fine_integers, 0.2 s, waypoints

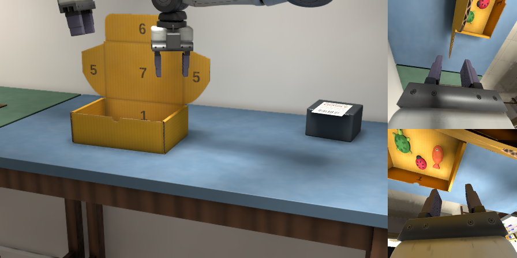R 392 -93 185, -1 1 -100, 47 -88 -1, 52. L 469 194 261, -1 -17 -98, -100 -2 2, 40. Base. Camera -712 -551 413, 90 33 -30, 34 -94 0
39156,-9343,18477,-30426,-7546,89,5197,46948,19392,26115,21499,-20995,1699,4040,0,0,0

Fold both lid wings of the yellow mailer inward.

40183,-12162,22477,-28958,-12150,46,5197,46876,19469,26090,21503,-20999,1744,4040,0,24,3
